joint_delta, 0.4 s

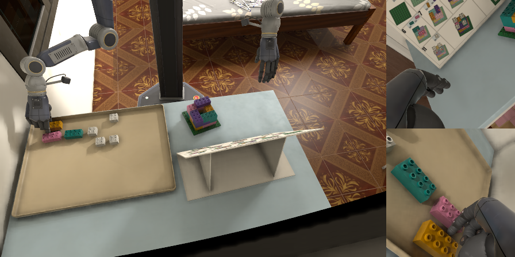R joints 26 25 16 69 18 -63 -63, 519 -458 26, 4 -21 -98, 98 20 -1, 22, tips 15 21 124, 15 73 125, 6 43 74, -10 40 66, -21 39 59. L joints 106 101 -136 117 35 -10 51, 303 410 132, 0 0 -100, -100 0 0, 96, tips 15 12 123, 21 -106 124, 4 -106 125, -12 -107 122, -28 -104 102. Torso joints 609. Base. Camera 1063 81 836, -55 4 -84, 2 100 4

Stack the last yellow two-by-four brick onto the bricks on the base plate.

R500500500500500500500490t500504500i500493500m500500500r500501499l500500500 Lt500500500i500500500m500500500r500500500 B500500500
